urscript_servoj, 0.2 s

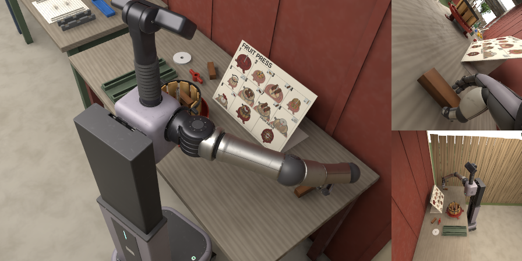R joints 86 78 56 59 -29 -67 -114, 391 -466 31, 0 0 -100, 35 94 0, 41, tips 12 12 104, 20 66 105, 5 66 105, -8 34 55. Torso joints 824. Base. Camera -487 -600 1245, 50 40 -77, 62 -78 0
servoj([1.5025, 1.3627, 0.9805, 1.0281, -0.4992, -1.1720, -1.9850])
rq_move(124)
set_thumb([0.012, 0.012, 0.104])
set_index([0.020, 0.066, 0.105])
set_middle([0.005, 0.066, 0.105])
set_ring([-0.008, 0.034, 0.055])
set_torso([0.824])
set_base([0.000, 0.000, 0.0000])

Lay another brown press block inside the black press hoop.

servoj([1.4998, 1.3601, 0.9801, 1.0250, -0.4954, -1.1697, -1.9877])
rq_move(126)
set_thumb([0.012, 0.013, 0.104])
set_base([0.000, 0.000, 0.0001])
